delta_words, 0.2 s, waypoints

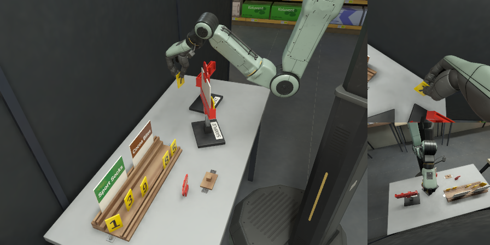R -52 564 1052, 3 99 17, -86 -6 51, 0, tips 20 45 148, 30 63 150, 9 62 150, -14 51 67. Base. Camera 843, -4 62 79, 100 6 0

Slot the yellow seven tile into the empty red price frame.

R right 32 up 11 away 40 tipaway 2 ccw 1 tipright 1t503521492i498489496m498490494r500500500 B500500500
